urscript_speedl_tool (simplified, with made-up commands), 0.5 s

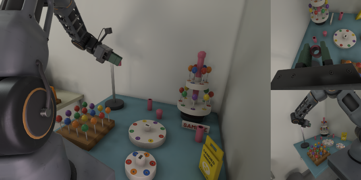R -83 106 666, 86 50 -6, -6 0 -100, 25. Base. Camera 385, 0 36 93, 100 1 0

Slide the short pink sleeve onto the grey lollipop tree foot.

speedl(in_tool([0.020, -0.124, -0.116, 0.02, -0.01, -0.02]), a=5)
rq_move(209)
set_base([0.000, 0.000, 0.000])
